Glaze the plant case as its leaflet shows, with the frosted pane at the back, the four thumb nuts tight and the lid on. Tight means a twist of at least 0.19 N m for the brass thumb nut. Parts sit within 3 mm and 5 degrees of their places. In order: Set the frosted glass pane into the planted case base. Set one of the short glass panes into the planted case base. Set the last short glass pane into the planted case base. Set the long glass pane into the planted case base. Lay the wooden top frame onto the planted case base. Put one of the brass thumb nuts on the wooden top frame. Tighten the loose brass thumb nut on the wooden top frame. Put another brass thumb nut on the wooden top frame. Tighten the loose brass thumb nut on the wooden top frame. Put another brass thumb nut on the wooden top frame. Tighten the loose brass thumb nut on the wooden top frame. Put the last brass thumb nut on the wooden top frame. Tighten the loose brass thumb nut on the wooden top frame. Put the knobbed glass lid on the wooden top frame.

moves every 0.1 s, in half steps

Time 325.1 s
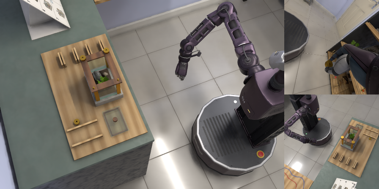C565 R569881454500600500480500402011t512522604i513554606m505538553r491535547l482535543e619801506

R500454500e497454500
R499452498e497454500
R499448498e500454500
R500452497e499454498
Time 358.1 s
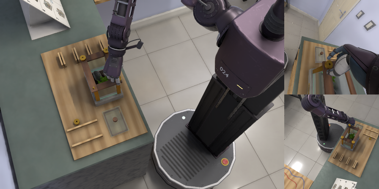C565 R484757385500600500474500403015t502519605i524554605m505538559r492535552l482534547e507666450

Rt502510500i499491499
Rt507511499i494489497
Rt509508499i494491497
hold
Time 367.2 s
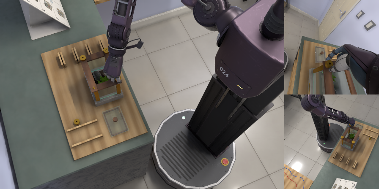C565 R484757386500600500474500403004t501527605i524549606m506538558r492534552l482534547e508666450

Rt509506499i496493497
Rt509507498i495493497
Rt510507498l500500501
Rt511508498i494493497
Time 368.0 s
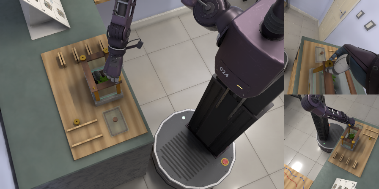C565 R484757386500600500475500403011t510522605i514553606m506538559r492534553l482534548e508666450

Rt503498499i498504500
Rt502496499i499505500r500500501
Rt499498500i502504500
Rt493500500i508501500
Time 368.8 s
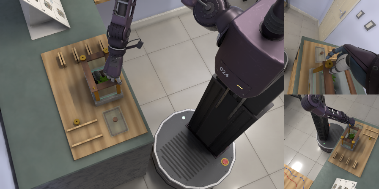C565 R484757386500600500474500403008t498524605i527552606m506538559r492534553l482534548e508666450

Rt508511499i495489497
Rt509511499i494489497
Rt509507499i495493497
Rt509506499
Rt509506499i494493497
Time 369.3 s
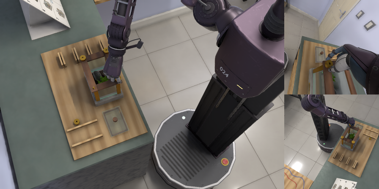C565 R484757386500600500474500403004t502527605i524549605m506538559r492534553l482534548e508666450

Rt510507498i494493497
Rt511507498i494493497
Rt511509498i495493497
Rt511510497i495492497
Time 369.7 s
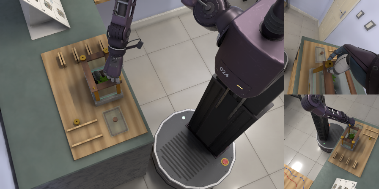C565 R484757385500600500475500403009t505523605i519552606m506538559r492534553l482534548e508666450

Ri496491497
Rt508512497
Rt503499500i498502500
Rt502497500i499505500
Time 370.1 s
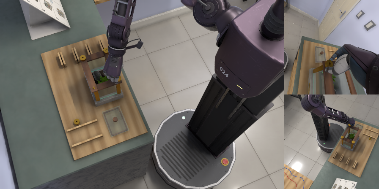C565 R484757386500600500475500403012t511521605i513553606m506538559r492534553l482534548e508666450

Rt501497500i501505500
Rt496499500i506503500
Rt490502500i511498500
Rt486506500i512495500
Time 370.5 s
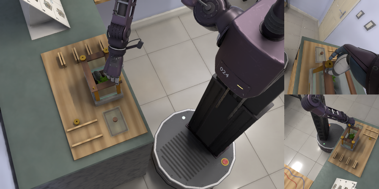C565 R484757385500600500474500403017t508519605i519558606m506538559r492534553l482534548e508666450

Rt490507500i509493500
Rt497508499i502492499
Rt505510499i496490498
Rt509511499i494489497
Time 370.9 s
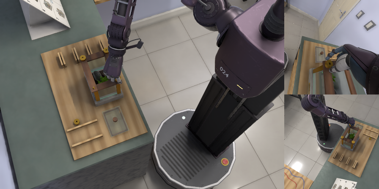C565 R484757386500600500474500403004t499527605i526549605m506538559r492534553l482534548e508666450

Rt510507500i495492498
hold
Rt510506499i495493497
Ri494493497
Rt511507498i494493497
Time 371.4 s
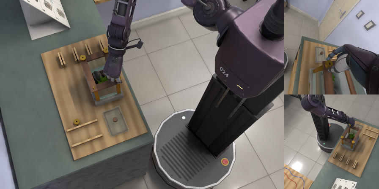C565 R484757385500600500475500403006t503525605i522550606m506538559r492534553l482534548e508666450

Rt511508498i494493497
Rt511509497i495492496
Rt511511497i496491497
Ri497491497
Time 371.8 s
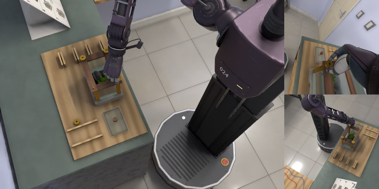C565 R484757385500600500475500403011t509522605i515553605m506538559r492534553l482534548e508666450

Rt504500500i497501500
Rt503497500i499504500
Rt501496500i500505500
Rt498498500i504503500
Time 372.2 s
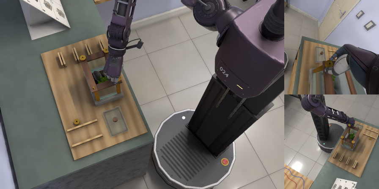C565 R484757385500600500475500403016t512519605i513557606m506538559r492534553l482534548e508666450

Rt492501500i509500500
Rt487504500i512496500
Rt488507500i512494500
Rt494508499i505493499
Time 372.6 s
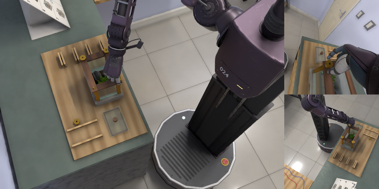C565 R484757385500600500474500403014t502520605i523556606m506538559r492534553l482534548e508666450

Rt502510499i498491498
Rt508511499i494489497
Rt510507500i494491498
Ri495493498
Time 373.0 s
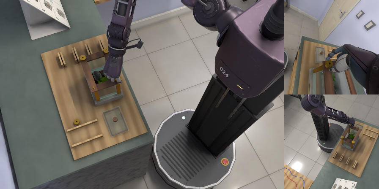C565 R484757386500600500474500403003t500528605i525549605m506538559r492534553l482534548e508666450

Rt509506500
Rt509507499i495493497
Rt510507498i495493497
Rt511508498i495493497
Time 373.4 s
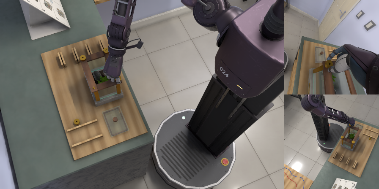C565 R484757385500600500475500403007t504525605i521551606m506538559r492534553l482534548e508666450

Rt511509497i495492497
Rt510510497i495492497
Rt509511497i496491497
Rt504500500i496501500
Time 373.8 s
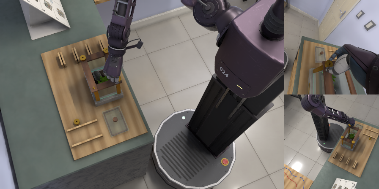C565 R484757385500600500475500403011t511522605i514553605m506538559r492534553l482534548e508666450

Rt503498500i499503500
Rt502496500i500505500
Rt500497500i502504500
Rt493499500i506502500
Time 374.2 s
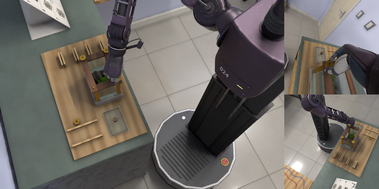C565 R484757385500600500475500403016t513519605i513558606m506538559r492534553l482534548e508666450

Rt488503500i511498500
Rt487506500i513494500
Rt491507500i508493500
Rt499509499i501492499
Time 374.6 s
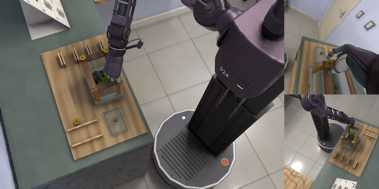C565 R484757385500600500474500403010t499523605i527553606m506538559r492534553l482534548e508666450

Rt506511499i495490498
Rt509511499i494489497
Rt509506500i495493498
Rt509505500
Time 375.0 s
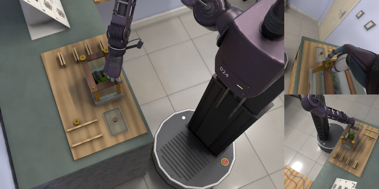C565 R484757386500600500474500403002t501528605i524548605m506538559r492534553l482534548e508666450

Rt510505499i495494497
Rt510506498i495494497
Rt510507498i494494497
Rt510508498i494493497
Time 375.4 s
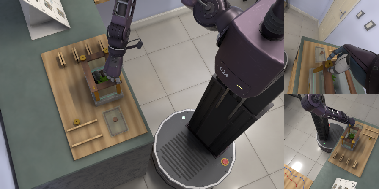C565 R484757385500600500475500403007t505524605i520551605m506538559r492534553l482534548e508666450

Rt510509498i495492497
Rt509510497i496491497
Rt508511497i498491497
Rt503499500i498502500
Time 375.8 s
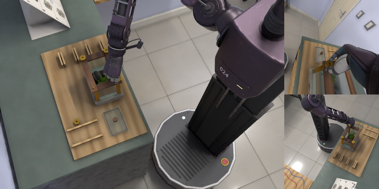C565 R484757385500600500475500403011t511522605i513553605m506538559r492534553l482534548e508666450

Rt502496500i500505500
Rt501496500i501505500
Rt496498500i504503500
Rt490501500i509500500
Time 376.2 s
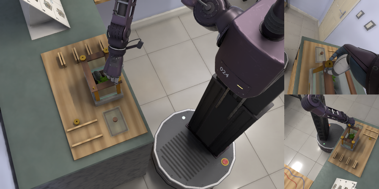C565 R484757385500600500474500403017t512518605i514558605m506538559r492534553l482534548e508666450

Rt487505500i513496500
Rt489507499i511494500
Rt496508499i504492499
Rt503510499i497490498
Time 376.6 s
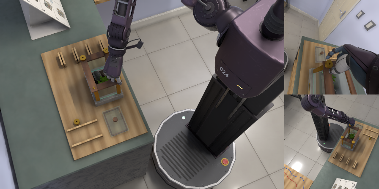C565 R484757386500600500474500403008t499524605i527552605m506538559r492534553l482534548e508666450

Rt508511499i494489497
Rt510507500i495492498
Ri495494498
hold
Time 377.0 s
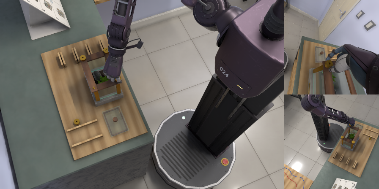C565 R484757386500600500474500403003t501528605i524548605m506538559r492534553l482534548e508666450

Rt509506499i495494498
Rt510507498i495494497
Rt511507498i494493497
Rt511508498i494493497
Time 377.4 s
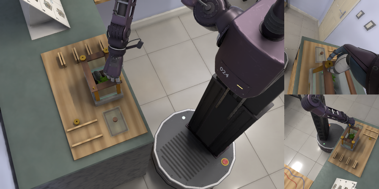C565 R484757385500600500475500403008t505524605i519551605m506538559r492534553l482534548e508666450

Rt510510497
Rt509511497i497491497
Rt504500500i497502500
Rt503497500i498504500
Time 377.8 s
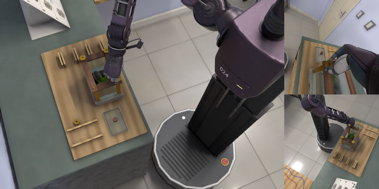C565 R484757386500600500475500403011t511521605i513553605m506538559r492534553l482534548e508666450

Rt502496500i500505500
Rt499497500i503504500
Rt492500500i508501500
Rt487504500i512497500
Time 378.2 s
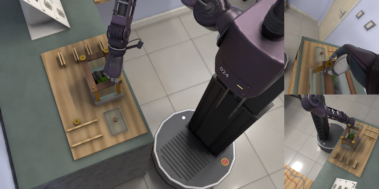C565 R484757385500600500474500403017t510518605i516558605m506538559r492534553l482534548e508666450

Rt487507499i512494500
Rt493508500i507493500
Rt501509500i500491499
Rt507511499i494489497
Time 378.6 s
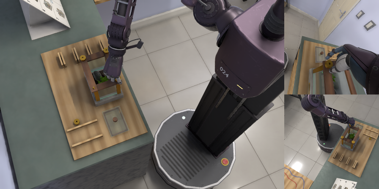C565 R484757385500600500474500403006t499526605i527550605m506538559r492534553l482534548e508666450

Rt508510499i493489497
Rt509506499i495493498
hold
Rt510506499i495494497
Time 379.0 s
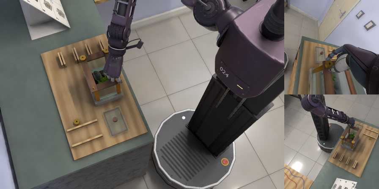C565 R484757386500600500474500403003t501527605i524549605m506538559r492534553l482534548e508666450

Rt510507499i494494497
Rt511507498i494494497
Rt511508498i495493497
Rt511510497i496492497
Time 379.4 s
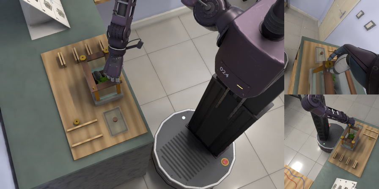C565 R484757385500600500475500403009t506523605i518552606m506538559r492534553l482534548e508666450

Ri496491497
Rt508511497
Rt503499500i497503500
Rt502496500i499505500
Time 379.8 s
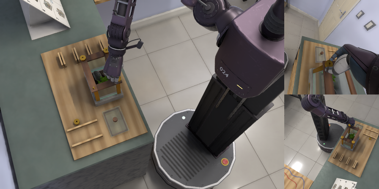C565 R484757385500600500475500403012t512521605i513554605m506538559r492534553l482534548e508666450

Rt500497500i501505500
Rt495498500i506503500
Rt489502500i511499500
Rt487506500i513495500
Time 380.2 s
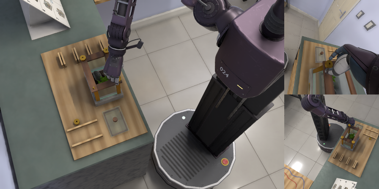C565 R484757385500600500474500403017t508518605i518558606m506538559r492534553l482534548e508666450

Rt490508500i509493500
Rt497509499i502492499
Rt505510499i496490498
Rt509511499i494489497
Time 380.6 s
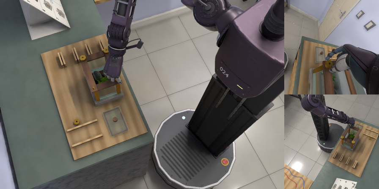C565 R484757386500600500474500403004t499527605i526549605m506538559r492534553l482534548e508666450

Rt510506500i495492498
Ri495493498
Rt509506499
Rt510507498i495493497
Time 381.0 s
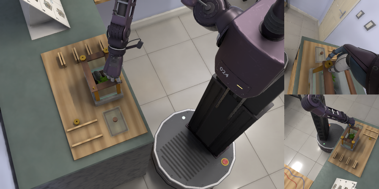C565 R484757385500600500474500403005t502526605i523549606m506538559r492534553l482534548e508666450

Rt510507498i494493497
Rt511508498i494493497
Rt511509498i494493497
Rt511510497
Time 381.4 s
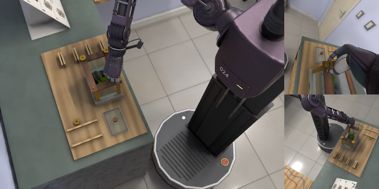C565 R484757385500600500475500403010t506522605i517552606m506538559r492534553l482534548e508666450

Ri497491497
Rt505500500i498501500
Rt503497500i499504500
Rt502497500i500505500
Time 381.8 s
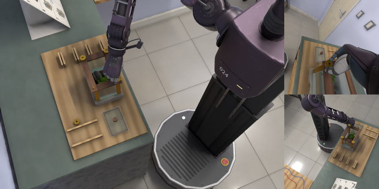C565 R484757386500600500475500403014t512520605i513555606m506538559r492534553l482534548e508666450

Rt498498500i503504500
Rt491501500i508500500
Rt487504500i513496500
Rt488507500i512494500
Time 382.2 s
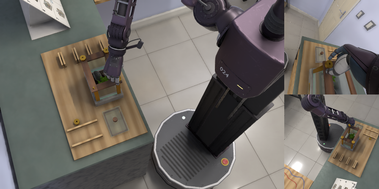C565 R484757385500600500474500403015t505519605i521557606m506538559r492534553l482534548e508666450

Rt495508499i506493499
Rt502510499i498491498
Rt508511499i494489497
Rt510507500i494491498
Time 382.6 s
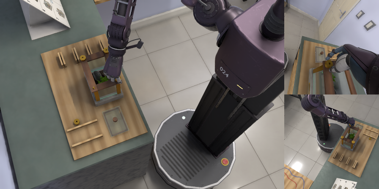C565 R484757386500600500474500403004t500527605i525549605m506538559r492534553l482534548e508666450

hold
Ri495493497
Rt509507499i494493497
Rt510508498
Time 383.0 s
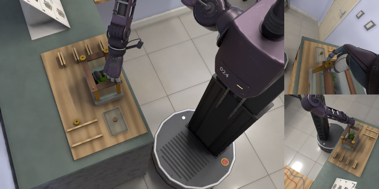C565 R484757385500600500475500403007t502525605i522551606m506538559r492534553l482534548e508666450

Rt511508498i494493497
Rt511509497i495492497
Rt511510497i495492497
Rt510511497
